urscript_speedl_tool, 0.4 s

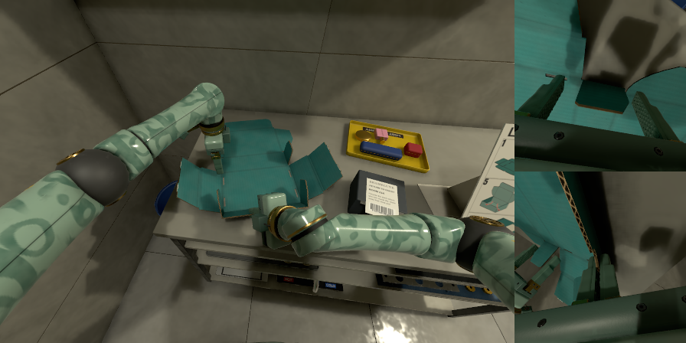R -8 471 253, -46 71 53, 11 64 -76, 3. L -124 474 451, 0 100 0, -14 0 99, 90. Base. Head -2 50. Camera 513, 0 77 64, 100 0 0

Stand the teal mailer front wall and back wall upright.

speedl(in_tool([0.003, -0.032, 0.005, -0.59, 0.00, 0.24]), a=5) # right
rq_move(254) # right
speedl(in_tool([0.000, 0.000, 0.000, 0.00, 0.00, 0.00]), a=5) # left
rq_move(46) # left
set_base([0.000, 0.000, 0.000])
set_head([0.00, 0.00])
